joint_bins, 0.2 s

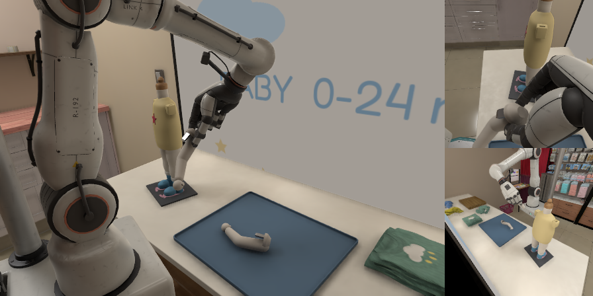R joints -4 4 109 6 103 -106, 396 173 329, -50 2 -87, 19 98 -9, 14, tips 22 41 176, 22 90 178, 9 64 90, -15 60 80, -31 59 72. Torso joints 567. Base. Camera 40 -557 618, 49 79 -37, 84 -55 -6

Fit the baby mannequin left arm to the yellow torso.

117 109 133 143 99 170 0 128 128 128 128 128 128 128 128 128 128 128 128 128 128 128 128 128 128 128
